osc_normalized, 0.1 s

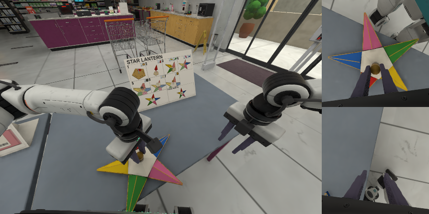R 350 -251 97, 0 0 -100, -82 -58 0, 50. L 296 90 84, 0 0 -100, -89 45 0, 27. Base. Camera 151 4 494, 70 3 -72, 4 -100 0

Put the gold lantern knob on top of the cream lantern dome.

[0.000, 0.000, 0.000, 0.000, 0.000, 0.000, 0.22, -0.005, -0.002, -0.009, 0.000, 0.000, 0.000, 0.76, 0.000, 0.000, 0.000]
